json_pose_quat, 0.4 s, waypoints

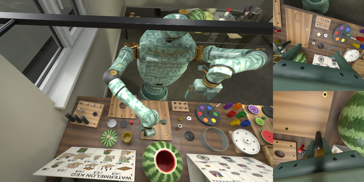R 585 -115 110, 0 0 -100, 92 38 0, 25. L 454 141 327, 0 0 -100, 0 100 0, 110. Base. Camera 810 -176 877, -56 -2 -83, -5 100 1
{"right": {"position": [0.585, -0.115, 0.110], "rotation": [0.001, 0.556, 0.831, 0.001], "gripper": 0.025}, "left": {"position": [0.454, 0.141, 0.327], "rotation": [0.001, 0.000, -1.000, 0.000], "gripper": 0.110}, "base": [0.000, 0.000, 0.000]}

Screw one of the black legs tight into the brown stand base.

{"right": {"position": [0.584, -0.115, 0.110], "rotation": [0.001, 0.837, 0.547, 0.001], "gripper": 0.014}, "left": {"position": [0.453, 0.141, 0.328]}}
